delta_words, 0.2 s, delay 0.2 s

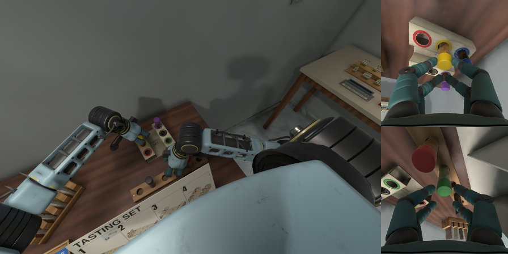R -75 585 199, -34 94 -3, 9 0 -100, 33, tips 19 -24 131, 19 25 131, -19 24 131, -19 -24 131. L -210 587 333, 19 94 29, -83 0 55, 22, tips 19 19 131, 19 -19 131, -19 -10 128, -19 9 128. Base. Camera 1472, 0 84 54, 100 0 0

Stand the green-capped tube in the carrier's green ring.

R up 5 close 14t500508499i500491499m500491498r500510499 L up 21 near 10 open 8t500505500i500495500m500495501r500505501
